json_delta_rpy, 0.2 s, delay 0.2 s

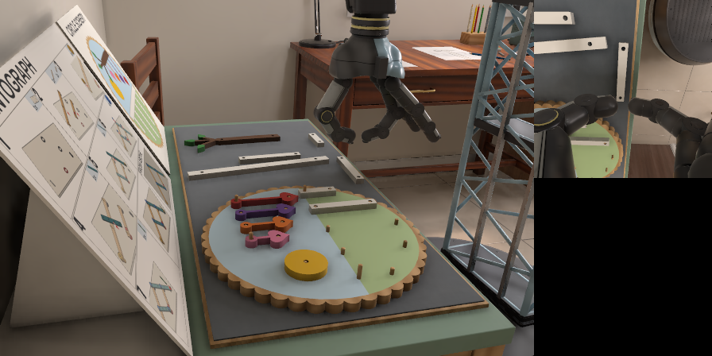R 481 165 835, 0 1 -100, -100 10 0, 12, tips 0 -19 158, 30 124 157, 0 16 160, -30 125 157. Camera 882 869 1123, -29 -86 -42, -95 31 2

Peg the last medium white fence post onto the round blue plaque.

{"arm": {"position": {"x": -0.6, "y": -2.5, "z": -6.1}}}
